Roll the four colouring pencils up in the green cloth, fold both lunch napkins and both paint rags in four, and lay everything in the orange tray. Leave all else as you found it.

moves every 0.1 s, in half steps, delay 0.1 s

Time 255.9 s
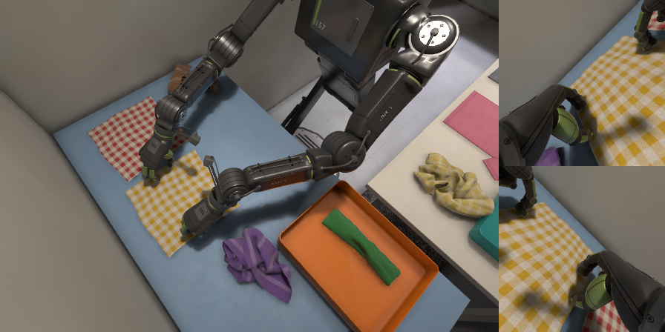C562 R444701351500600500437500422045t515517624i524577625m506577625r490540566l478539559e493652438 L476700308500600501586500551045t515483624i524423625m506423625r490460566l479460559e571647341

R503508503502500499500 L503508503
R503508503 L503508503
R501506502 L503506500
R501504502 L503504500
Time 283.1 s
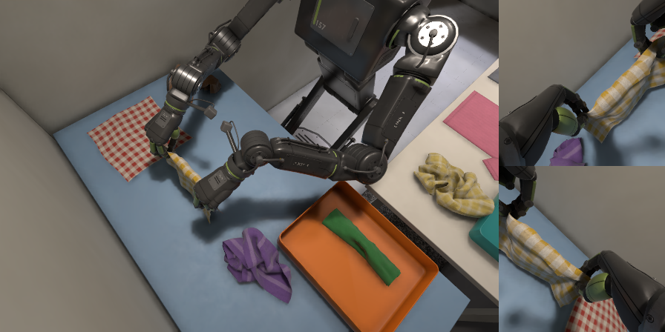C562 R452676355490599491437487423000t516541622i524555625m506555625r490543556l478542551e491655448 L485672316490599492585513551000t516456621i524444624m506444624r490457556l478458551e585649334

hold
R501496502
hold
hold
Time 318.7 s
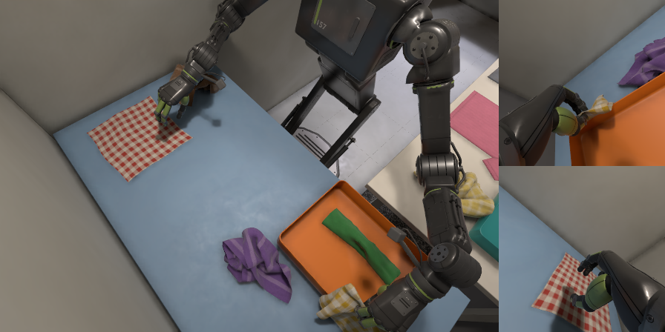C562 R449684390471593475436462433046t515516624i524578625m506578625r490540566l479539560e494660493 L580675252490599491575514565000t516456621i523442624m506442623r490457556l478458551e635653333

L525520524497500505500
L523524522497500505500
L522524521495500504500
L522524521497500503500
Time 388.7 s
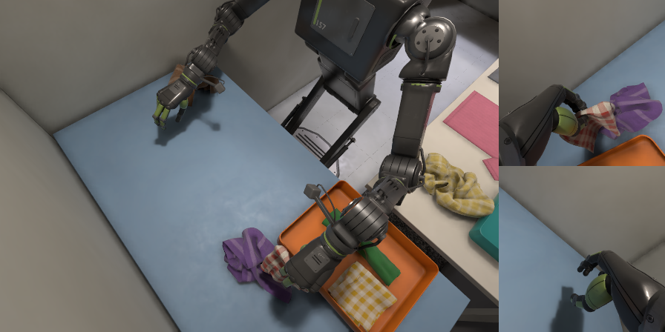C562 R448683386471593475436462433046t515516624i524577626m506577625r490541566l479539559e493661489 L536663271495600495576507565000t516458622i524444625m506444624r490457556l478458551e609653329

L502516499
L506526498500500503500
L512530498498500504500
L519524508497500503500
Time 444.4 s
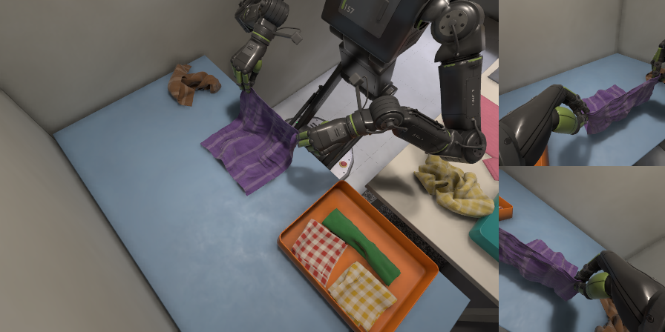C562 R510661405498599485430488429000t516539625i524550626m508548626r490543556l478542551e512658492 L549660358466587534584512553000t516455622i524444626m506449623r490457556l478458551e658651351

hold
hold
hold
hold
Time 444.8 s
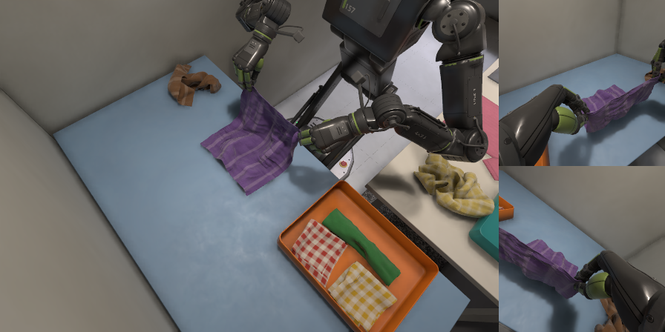C562 R511660406497599485431487429000t516539625i524550626m508548626r490543556l478542551e512658492 L551660359466587534584512553000t516455622i524444626m506449623r490457556l478458551e658651351

hold
hold
hold
R496502498 L496502498
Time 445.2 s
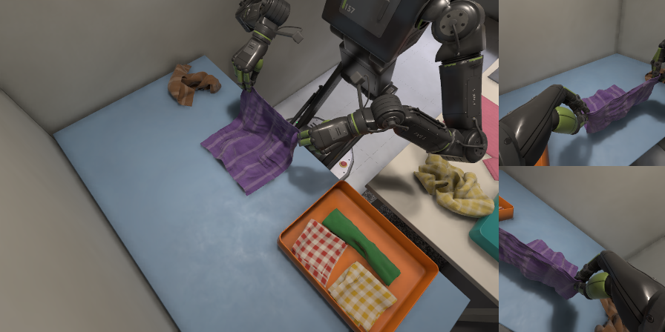C562 R510660406498599485431487429000t516539625i524550626m508548626r490543556l478542551e512658492 L550660359466587534584512553000t516455622i524444626m506449623r490457556l478459551e658651351

R488506492 L486506493
R480512488502500499500 L479510486
R475514485 L472512482502500499500
R475514482 L471514480
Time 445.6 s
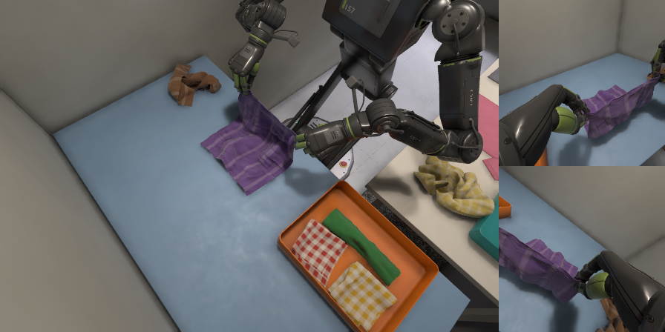C562 R507663403498599486431488429000t516539625i524550626m508548626r490543556l478542551e512658492 L547662357466587534584512553000t516455622i524444626m506449623r490457556l478458551e656652351

R475516482502500499500 L472516482499500498500
R476518483 L475518482
R478520482 L475520482499500498500
R478522482500500497500 L475520482502500499500
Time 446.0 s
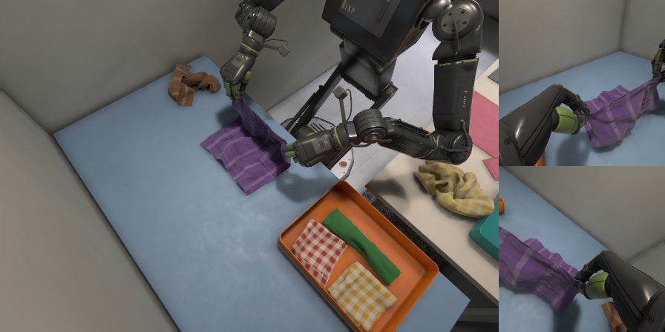C562 R501667399499599487430490429000t516539625i524550626m508548626r490543556l478542551e512658490 L540666352467588535584511553000t516455622i524444626m506449623r490457556l478458551e650654351

R476522483 L476520483502500499500
R476520483 L476522483
R479520484500500500500 L476522483502498499500
R479522484502500499500 L476522483
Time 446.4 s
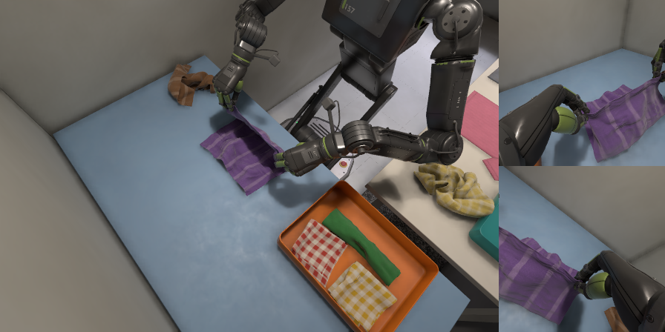C562 R496672395500599487430491429000t516539625i524550626m508548626r490543556l478542551e512658489 L535672348468588536584509553000t516455622i524444626m506449623r490457556l478458551e644655352

R478524482 L476522483499500498500
R478522482502500499500 L478522482499500498500
R479522484 L478522482500500497500
R480524485 L477524485499500496500
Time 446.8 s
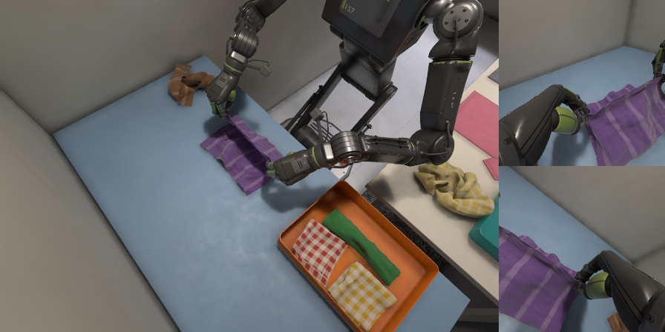C562 R491678390502599489430493429000t516539625i524550626m508548626r490543556l478542551e513658486 L529677344469588536584507554000t516455622i524444626m506449623r490457556l478458551e639656352

R480526485502500499500 L477526485496500495500
R480526485 L479526486495498497500
R481526487 L479526486493498495500
R481526487502500499500 L479526486495500494500
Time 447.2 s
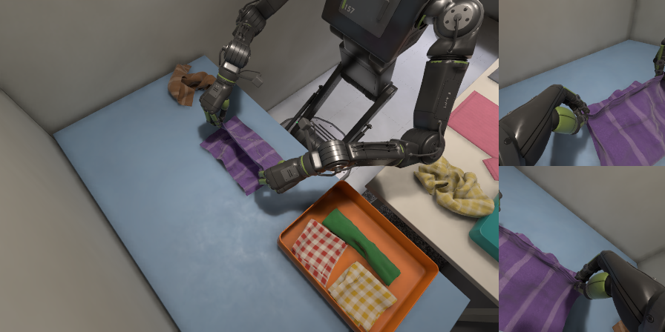C562 R487684387503599490430495428000t516539625i524550626m508548626r490543556l478542551e513658483 L524683340472590534584506554000t516455622i524444626m506449623r490457556l478458551e633656353

R481526487 L480524488495500494500
R484526487502500499500 L483524488495498494500
R487524490 L484522490495500494500
R488522492502500499500 L488520492496500495500
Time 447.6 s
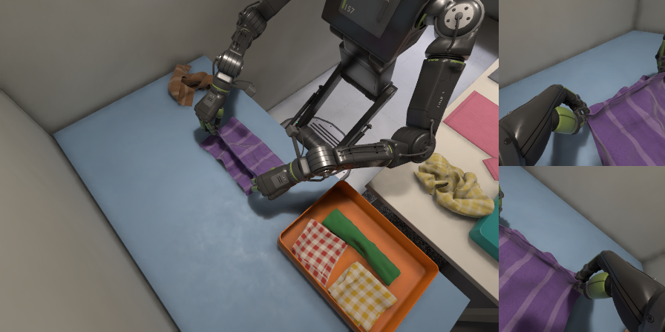C562 R483691384504600492430497428000t516539625i524550626m508548626r490543556l478542551e514658480 L520690337477592531584503554000t516455622i524444626m506449623r490457556l478458551e626655354

R491520492 L489518493497500497500
R491520492502500499500 L489520493497500497500
R492520494502502499500 L491518492499498496500
R493516495502502499500 L493512495
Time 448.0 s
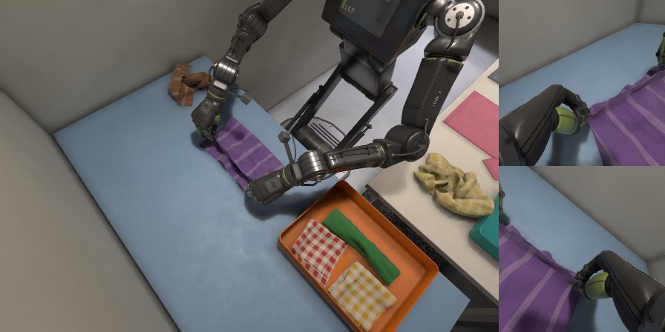C562 R480696382505600493430499428000t516539625i524550626m508548626r490543556l478542551e514657477 L517695335480594529584501554000t516455622i524444626m506449623r490457556l478459551e621655355

R495510497502500499500 L495508497499500498500
R499502498
hold
R503498503
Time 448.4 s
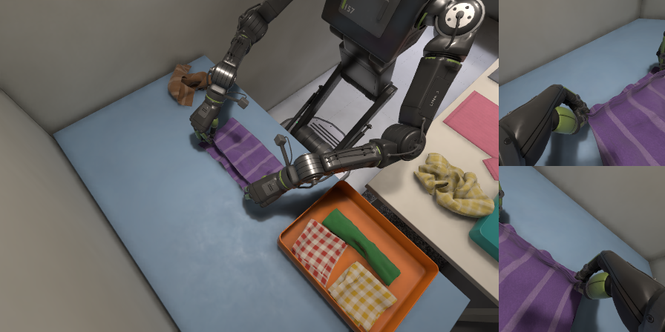C562 R479698381506600494430500429000t516539625i524550626m508548626r490543556l478542551e515657475 L516697334481594529584500554000t516455622i524444626m506449623r490457556l478458551e619655355

hold
hold
hold
R495500497 L497500497
R491500492m497489494 L493500495
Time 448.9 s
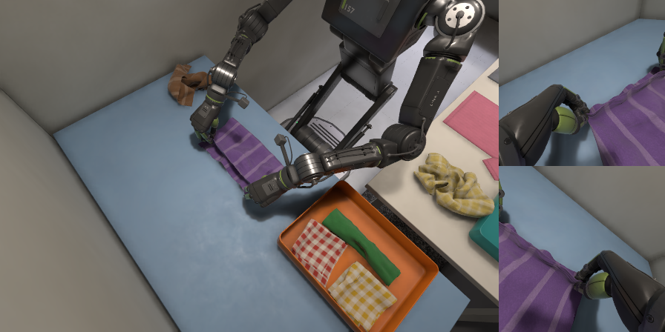C562 R479698381506600494430500429000t516539625i524550626m508548626r490543556l478542551e515657475 L516696334481594529584500554000t516455622i524444626m506449623r490457556l478458551e619655355

R491498492t500515494i498494498m498496496r500499502l500499501 L492500494t501495497i498505497m500500499r500501502l500500501
R493498495t499499498i500507500m500509499r500497506l501498505 L493498495t500508501i499496499m500490501r500503506l500501503
R496496495t499488499i500515500m500519500r500498508 L495496497t499518502i500489500m500484502r500502509l501502507
R497496497t499486500i500516499m499518500r500499507l500499503 L496496498t499519503i500489500r500501507
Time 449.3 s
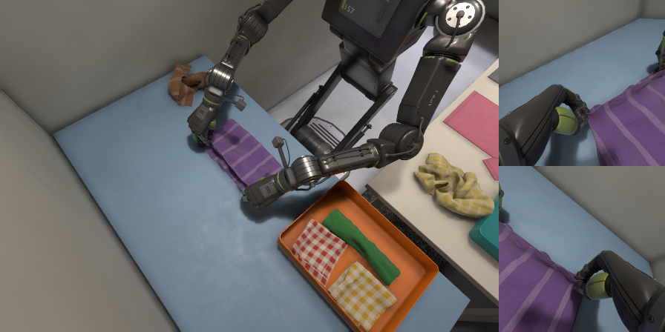C562 R477699379506600494430500429000t516540624i524552626m507550625r490542558l478541553e514656473 L514697332481594529584500554000t516456622i524443625m506447623r490458558l478459552e617654355

R496496498l500500502 L497498497r500500504
R496498498i500505500m499503500r500500502 L497498497t500504500i500498500l500500502
R496498498t500499500l500500502 L496496498r500501501
R496496498 L496494498
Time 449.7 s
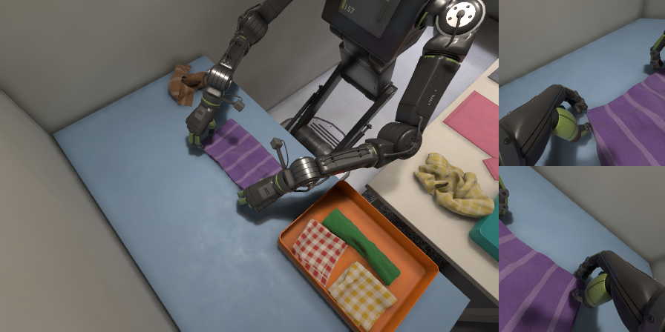C562 R476699378506600494430500429027t515526624i524568625m506568625r490541565l478540557e514655471 L513697331481594529584500554026t515474624i524432625m506433625r490459565l479461558e615653355

R496494498i500499500 L496494498
R496494498l501500501 L497496497
R496494498 L499494498
R496494498 L499492498
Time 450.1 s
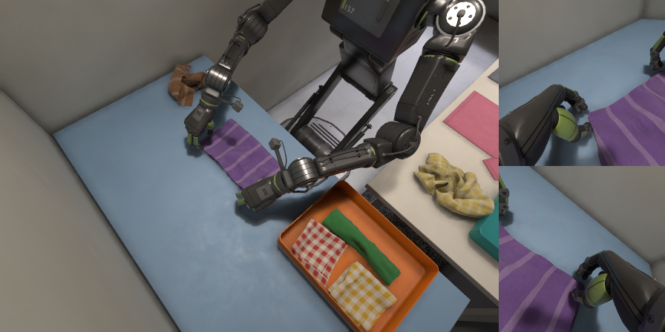C562 R475698377506600494430500429026t515526624i524567625m506567625r490541565l478540558e514654470 L512697330481594529584500554025t515473624i524433625m506433625r490460566l478461559e614652355

R496488498l500499501 L499488496
R493482498 L499484493
R490474500 L500476490
R488470505 L500472487
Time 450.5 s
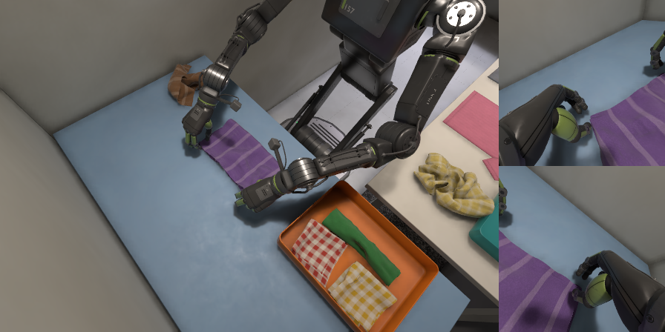C562 R473696377506600494430500429026t515526624i524567625m506567625r490541566l479539559e513653469 L511695329481594529584500554025t515473624i524433625m506433625r490460566l478461559e613651355

R488468507 L501470489
R486470511t500494500i500506500m500506500 L505470493499502498500t500507500i500493500m500493500
R483468527498502504500t500493500i500507500m500507500e482490522 L513470500492508499500t500518500i500483500m500483500
R481468544498506510500 L520472502486514499500m500484500
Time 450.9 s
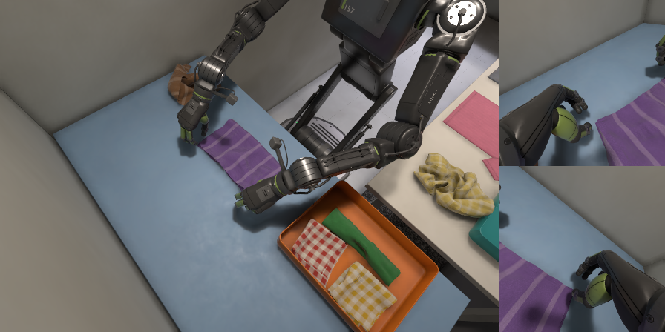C562 R470690378506600494430500429029t515525624i524568625m506569626r490541566l478539559e511651470 L512689326482594528585500553028t515475624i524431625m506431625r490460566l478461559e613649353

R479470553498506510500 L525472505483518498500t500510500
R479468556498506510500 L526468507483520498500i500497500
R479468556498506510500 L528470506482520497500
R478468555498506510500 L525470505483518498500
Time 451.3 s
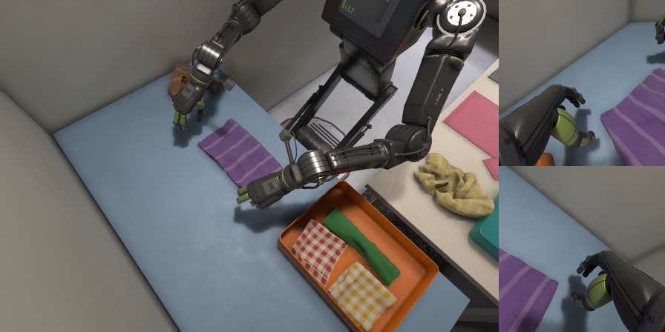C562 R465683388498600492427493432040t515519624i524574625m506574626r490541566l478539559e508651480 L517683327486597519591505542059t515490624i524416625m506416625r490460566l478461559e618648350

R478468555498506510500 L525470505483518498500
R479470551498506510500 L527472504483516498500
R488482533 L515480503489510499500
R496492511501500502500 L507492502497504500500
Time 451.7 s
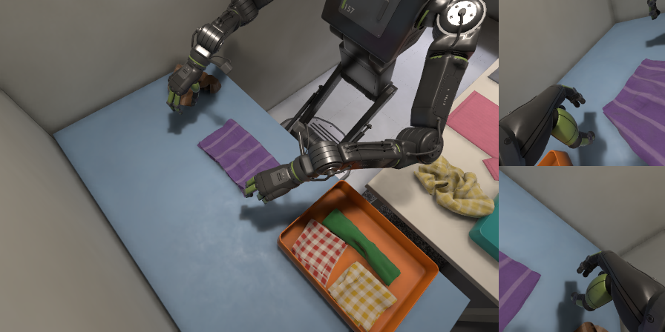C562 R460677400490599490425486435040t515519624i524574625m506574626r490541566l478539559e506651491 L522677327489599507595509529060t515491624i524416625m506416625r490460566l478461559e624646347

hold
hold
hold
hold
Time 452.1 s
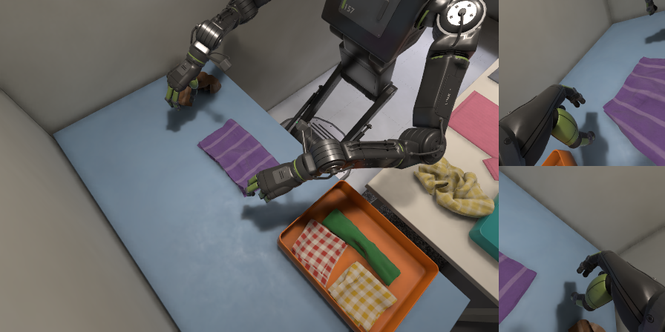C562 R459676401490599491425486435040t515519624i524574625m506574626r490541566l478539559e506651492 L523676327489599506596509527060t515491624i524416625m506416625r490460566l478461559e624645346

hold
L501496502
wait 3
L498500510500506500500t500503500i500497500m500497500
L495502519499514498500
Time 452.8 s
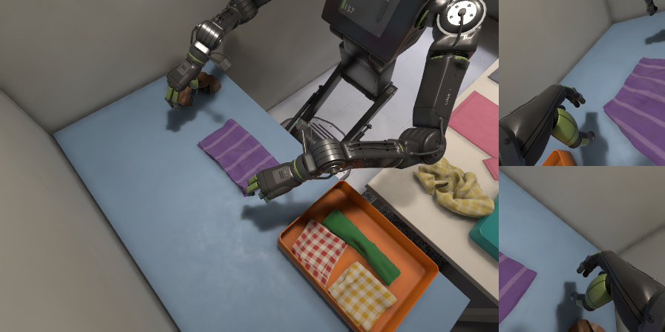C562 R459676401490599491425486435040t515519624i524574625m506574626r490541566l478539559e506651492 L523676327489599506596509527060t515491624i524416625m506416625r490460566l478461559e624645346

L491506530497522500500
L488508536497526500500
L488510539497528500500
L486508540496530498500
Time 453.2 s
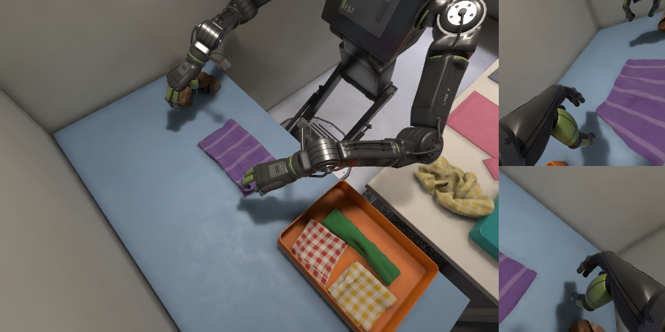C562 R459676401490599491425486435040t515519624i524574625m506574626r490541566l478539559e506651492 L521678333491599506599508512065t515493624i524413625m506413625r490460566l478461559e622646347

L486508540496530498500
L489508540499530498500
L489508540499528498500
L488508539497528500500
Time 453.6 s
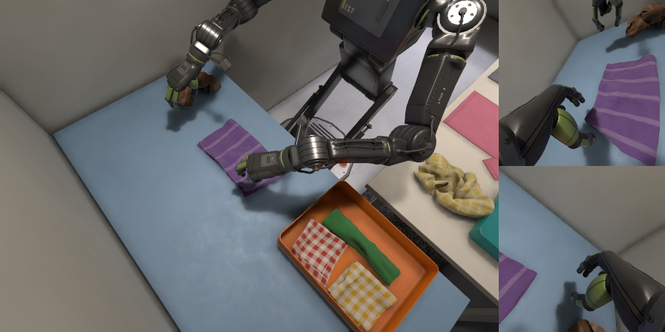C562 R459676401490599491425486435040t515519624i524574625m506574626r490541566l478539559e506651492 L518680341494600505599507489065t515493624i524413625m506413625r490460566l478461559e617646349

L488508539497530500500
L488510539497530500500
L488510539497528500500
L488508539499528498500
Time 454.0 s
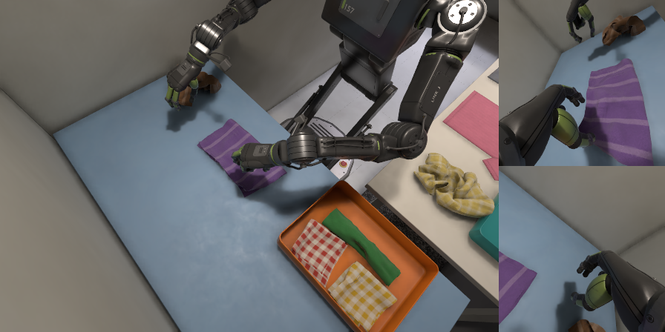C562 R459676401490599491425486435040t515519624i524574625m506574626r490541566l478539559e506651492 L514683349495600504594506467065t515493624i524413625m506413625r490460566l478461559e612645351

L488508539497528497500
L489508540496530498500
L489508540497530500500
L488508539497528500500
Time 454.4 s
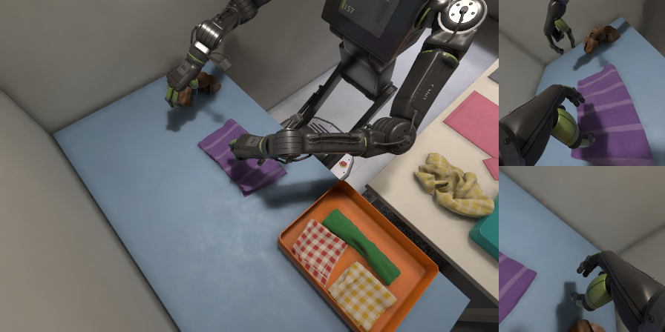C562 R459676401490599491425486435040t515519624i524574625m506574626r490541566l478539559e506651492 L511685358498600503585503447065t515493624i524413625m506413625r490460566l478461559e605645354

L488508536497528500500
L490508532497528500500
L493508526499524498500
L495514522499516498500
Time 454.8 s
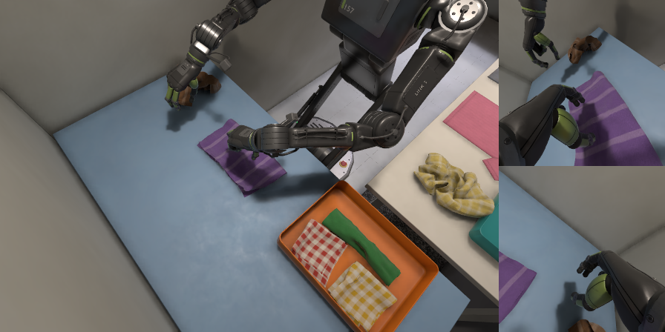C562 R459676401490599491425486435040t515519624i524574625m506574626r490541566l478539559e506651492 L508687366499600501571502430065t515493624i524413625m506413625r490460566l478461559e598643358

L497524515500508500500
L500534510
L503540503
L503538500
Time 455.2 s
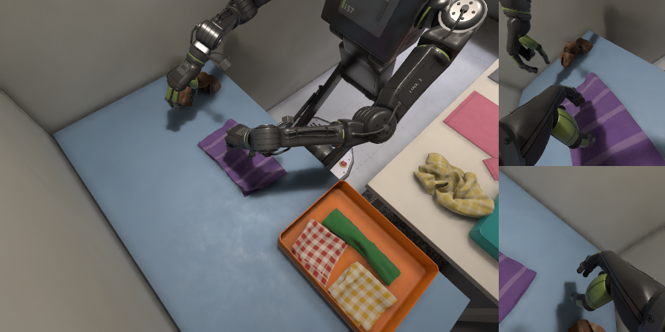C562 R459676401490599491425486435040t515519624i524574625m506574626r490541566l478539559e506651492 L507693369500600501565501424065t515493624i524413625m506413625r490460566l478461559e594644361

L503524500498500501500
L503512500
L503508500
L503508500
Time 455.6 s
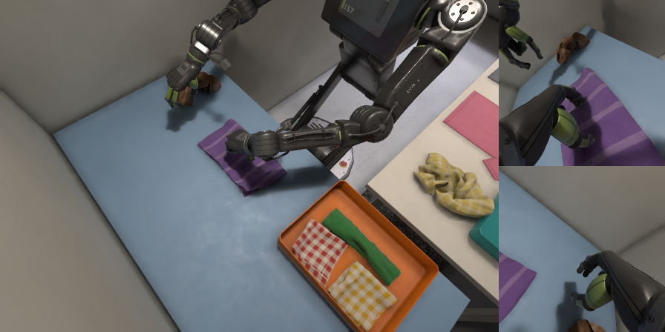C562 R459676401490599491425486435040t515519624i524574625m506574626r490541566l478539559e506651492 L507699369499600500565501424065t515493624i524413625m506413625r490460566l478461559e594645363

L503508500
L503508500
L503508500
L503508500
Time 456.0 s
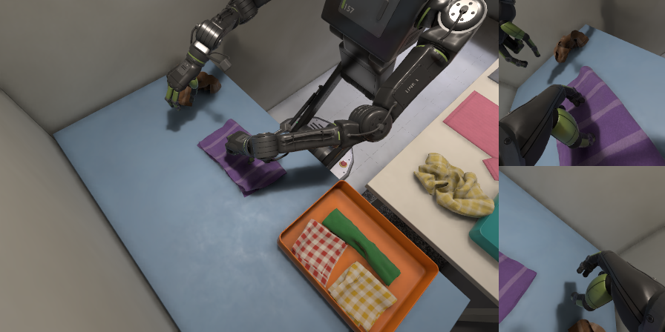C562 R459676401490599491425486435040t515519624i524574625m506574626r490541566l478539559e506651492 L507702369499600500565501424065t515493624i524413625m506413625r490460566l478461559e593646364

L503506500
L504506502
hold
L504506499t500500501
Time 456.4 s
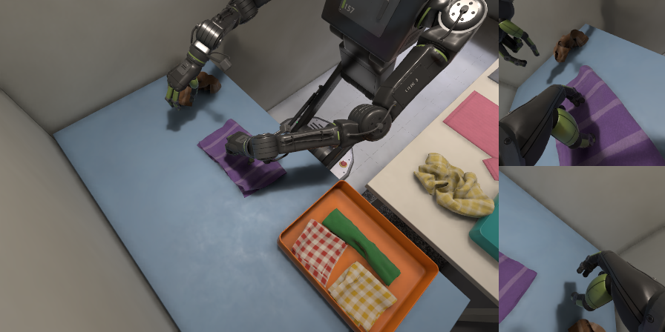C562 R459676401490599491425486435040t515519624i524574625m506574626r490541566l478539559e506651492 L507703370499600500565501424066t515494624i524413625m506413625r490460566l478461559e593646364

Lt500499501i500499500m500499501
hold
Lt500499500
Lt500501500i500501500
Lt500493500i500505500m500504500r500499499
Lt500485499i499509500m500508499r500500497l501500498
Lt501478498i499511499m500511498
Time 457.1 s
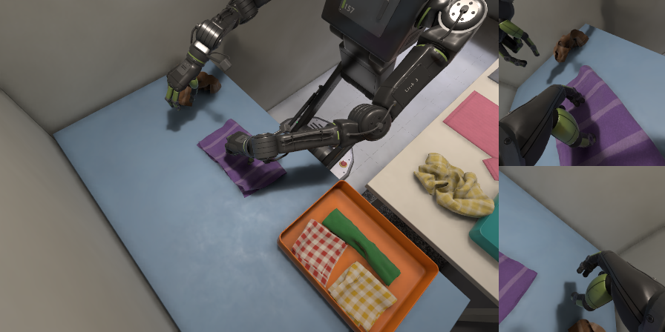C562 R459676401490599491425486435040t515519624i524574625m506574626r490541566l478539559e506651492 L507702369499600500565501424065t515494625i524414625m506414625r490460566l478461559e593646365

L506508501t501480498i499510500m500510499r500500497l501500497
Lt501489499i500508500m500507500r500500497
Lt500497500i500506500m500505500r500500497l500500498
Lt500502501i500503500m500502501r500500499
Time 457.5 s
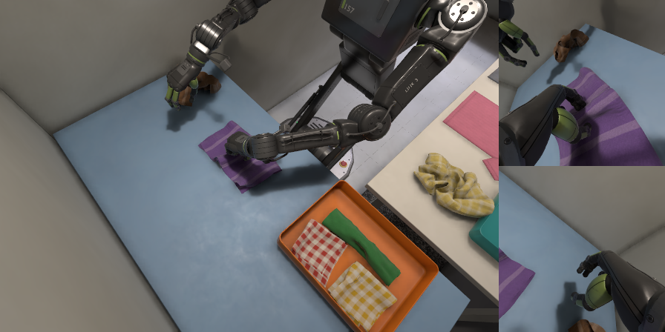C562 R459676401490599491425486435040t515519624i524574625m506574626r490541566l478539559e506651492 L506703370499600501565501424033t516473623i523425625m506426624r490460562l479460556e593646365

Lt500507501i500498500m500497501r500500502l500500501
Lt500513501i501492500m500491501l500500504
Lt500514501i501491501m500490501
Lt500514501i501492501m500492501r500500502l500500502
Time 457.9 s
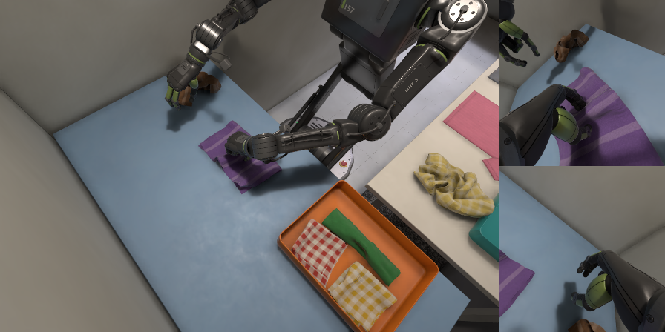C562 R459676401490599491425486435040t515519624i524574625m506574626r490541566l478539559e506651492 L506702370499600501565501424041t515479624i523423625m506423625r490460563l479461558e593646365

Lt500512500i500495500m500494500r500500502l500500501
Lt500509500i500496500r500500502
Lm500497500
Lt501494500i500502500m500501500
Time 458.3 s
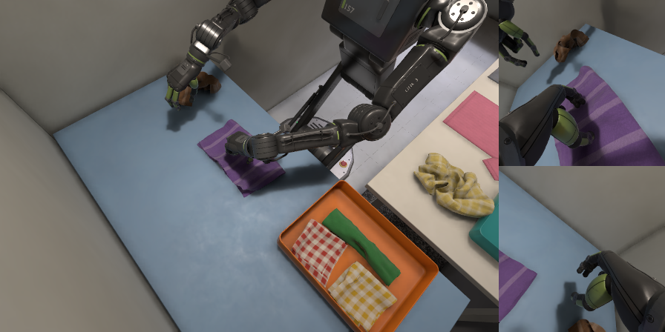C562 R459676401490599491425486435040t515519624i524574625m506574626r490541566l478539559e506651492 L507702370499600500565501424059t514491624i524417625m506417625r490460565l478461559e593646365

Lt501485500i500506500m500506500r500499499l501500499
Lt502477498i499510499m500510499r500500497l501500497
Lt502478497i499510499m500509499
Lt502484497i499509499m500508499r500500497l500500497
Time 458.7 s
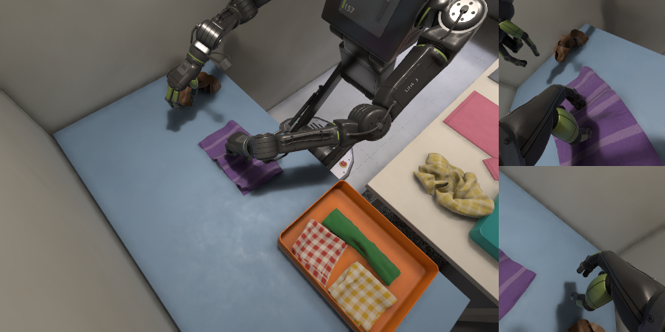C562 R459676401490599491425486435040t515519624i524574625m506574626r490541566l478539559e506651492 L507703369499600500565501424037t515475623i523423625m506424624r490460563l479460557e593646365

Lt500495500r500500497
Lt499501501i500504500r500500498
Lt499508502i501499501m500498501r500500502l501500501
Lt499513502i501497501m500496501r500500502l500500504
